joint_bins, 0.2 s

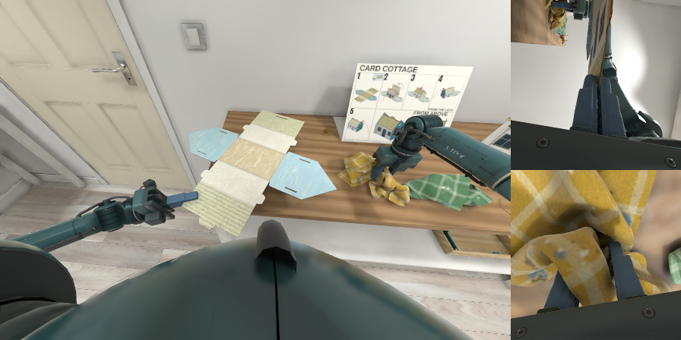R joints 63 50 -70 66 -105 82 14, 535 -401 28, 0 1 -100, 0 -100 -1, 28. L joints -4 69 -35 109 -2 51 -50, 340 182 130, 27 -96 11, -15 7 99, 1. Torso joints 420. Base. Head 4 49. Camera 107 6 524, 65 5 -76, 8 -100 0

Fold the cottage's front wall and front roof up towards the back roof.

128 128 128 128 128 128 128 128 128 128 128 128 128 128 128 0 128 128 128 128 128 128
